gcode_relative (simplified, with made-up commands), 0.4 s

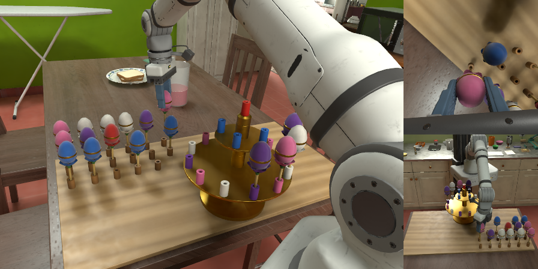R 692 -272 171, -9 -4 -99, -43 90 0, 39. Base. Camera 77 297 535, 55 -68 -49, -75 -66 7

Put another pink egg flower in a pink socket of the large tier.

G91 G1 X-39.8 Y-8.0 Z39.3 A0.0 B0.0 C0.0 S35.4
